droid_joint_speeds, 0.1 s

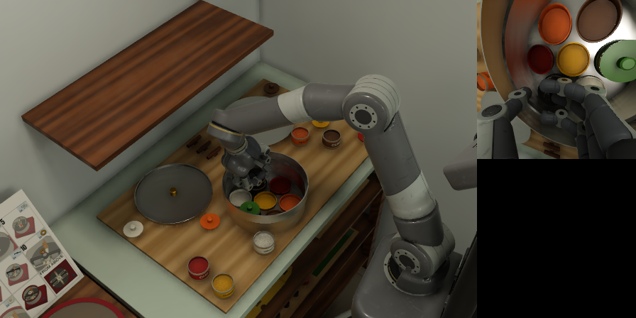R joints 14 23 17 102 -48 75 -82, 572 -88 71, -7 -30 -95, 22 92 -31, 39, tips 0 -60 178, 30 -16 152, 0 1 167, -30 -16 152. Torso joints 615. Base. Camera 4 872 1321, 37 -58 -73, -86 -50 -4

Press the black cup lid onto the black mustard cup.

[-0.01, -0.03, 0.01, -0.04, 0.00, 0.08, -0.05, 0.83, 0.000, 0.019, -0.001, 0.000, 0.000, 0.000, 0.000, 0.000, 0.000, 0.000, 0.000, 0.000, 0.000, 0.000, 0.000, 0.00]
